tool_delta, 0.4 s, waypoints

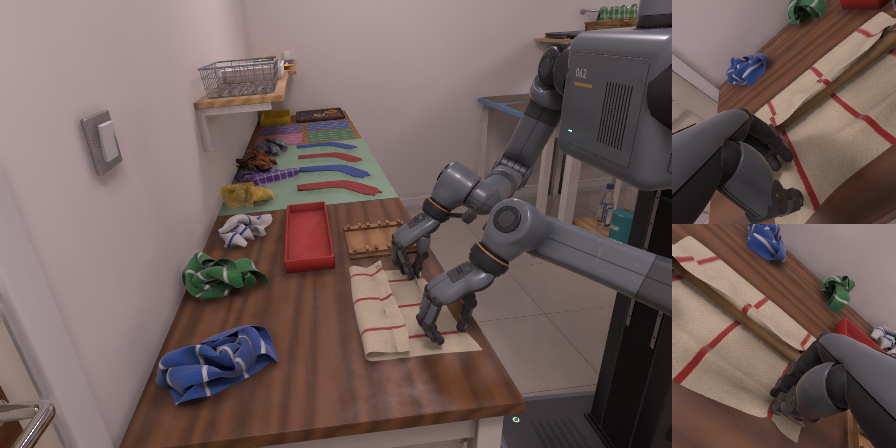R 132 509 847, 3 100 0, -100 3 -8, 0, tips 17 41 125, 24 53 126, 6 51 125, -13 47 121. L 161 499 638, 1 100 0, 100 -1 8, 32, tips 17 -23 124, 26 -71 125, 6 -71 125, -15 -70 121. Base. Camera 1325, -3 41 91, 100 8 0

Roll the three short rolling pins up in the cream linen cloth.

R499500504501500500500t504531486i498481492m500491495r499500500 L500503505500500500501t500500500i500500500m500500500r499498500
